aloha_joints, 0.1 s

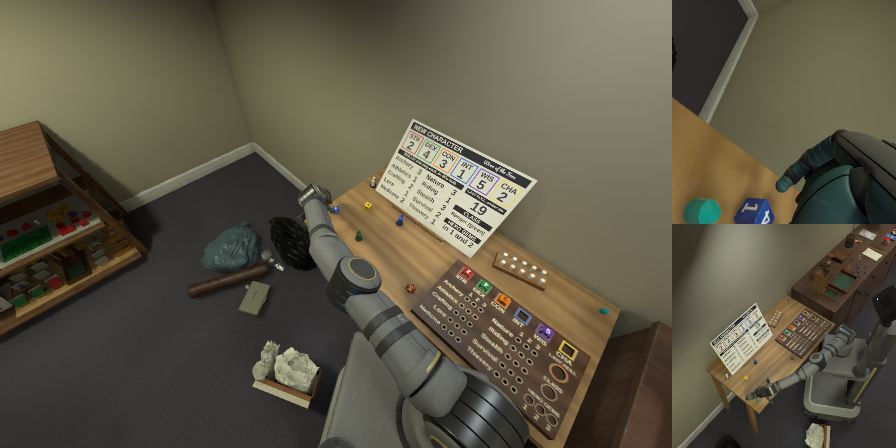R joints -61 89 -61 33 29 41 12, 586 387 788, 23 -40 -89, 87 50 0, 20, tips 12 17 104, 13 62 105, 5 36 63. Torso joints 519. Base. Camera 10 183 1483, 58 19 -80, 31 -95 0
[-1.059, 1.562, -1.062, 0.574, 0.513, 0.714, 0.210, 0.25, 0.012, 0.017, 0.104, 0.013, 0.062, 0.105, 0.005, 0.036, 0.063, 0.519, 0.000, 0.000, 0.000]

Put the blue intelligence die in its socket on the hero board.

[-1.033, 1.593, -1.061, 0.542, 0.512, 0.704, 0.231, 0.24, 0.012, 0.017, 0.104, 0.012, 0.062, 0.105, 0.005, 0.036, 0.062, 0.519, 0.000, 0.000, 0.000]
